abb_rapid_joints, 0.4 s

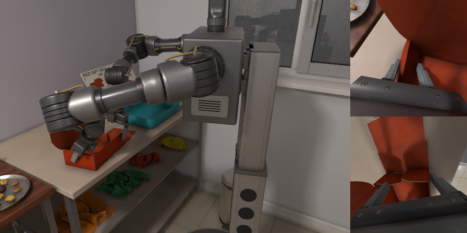R joints 88 10 -112 100 -66 -21 94, 514 -76 61, 26 3 -96, -96 10 -26, 108. L joints 78 24 -107 101 -47 -45 -31, 582 118 46, 57 -14 -81, -11 -99 9, 45. Torso joints 818. Base. Camera -33 982 649, 20 -89 -40, -98 -22 -1
T_ROB_R: MoveAbsJ [87.7,10.4,-112.2,99.9,-65.9,-20.8,94.0], vmax, fine, tool0;
T_ROB_R: g_MoveTo 107.9;
T_ROB_L: MoveAbsJ [77.6,24.2,-107.4,100.6,-47.1,-44.7,-31.0], vmax, fine, tool0;
T_ROB_L: g_MoveTo 45.1;
Set_torso [817.6];
Set_base [0.0,0.0,0.0];

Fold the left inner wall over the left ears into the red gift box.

T_ROB_R: MoveAbsJ [87.8,10.6,-112.0,99.7,-66.0,-20.2,93.1], vmax, fine, tool0;
T_ROB_R: g_MoveTo 106.0;
T_ROB_L: MoveAbsJ [78.4,11.7,-109.8,92.4,-71.0,-49.5,-19.1], vmax, fine, tool0;
T_ROB_L: g_MoveTo 32.8;
Set_torso [816.6];
Set_base [0.0,0.0,0.1];
